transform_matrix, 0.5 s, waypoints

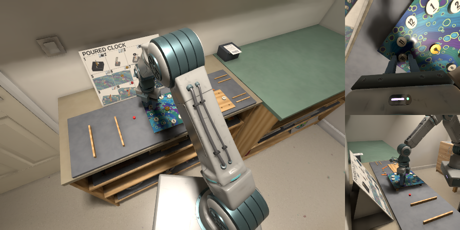R 518 309 62, 1 0 -100, -28 -96 -1, 31. Base. Camera -3 156 696, 59 4 -80, 7 -100 0
matrix: 0.960 -0.278 0.005 0.518 -0.278 -0.960 0.004 0.309 0.004 -0.005 -1.000 0.062; gripper: 0.031
base: 0.000 0.000 0.000

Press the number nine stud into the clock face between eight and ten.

matrix: 0.981 -0.193 0.004 0.523 -0.193 -0.981 0.003 0.277 0.004 -0.004 -1.000 0.098
